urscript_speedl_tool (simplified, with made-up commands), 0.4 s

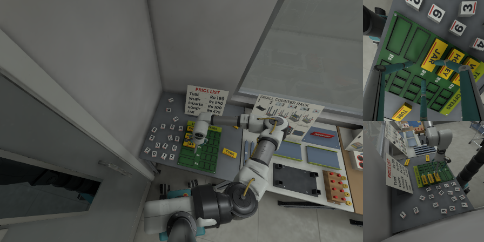R 104 1097 361, 0 100 0, 27 0 96, 67, tips 0 -40 200, 37 20 201, -33 20 201. Base. Camera 1154, 0 89 46, 100 0 0

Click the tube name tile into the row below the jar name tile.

speedl(in_tool([-0.219, 0.038, 0.002, 0.00, 0.01, 0.15]), a=5)
rq_move(158)
set_thumb([0.000, 0.000, 0.000])
set_index([-0.004, 0.000, -0.001])
set_middle([0.000, 0.000, 0.000])
set_base([0.000, 0.000, 0.000])
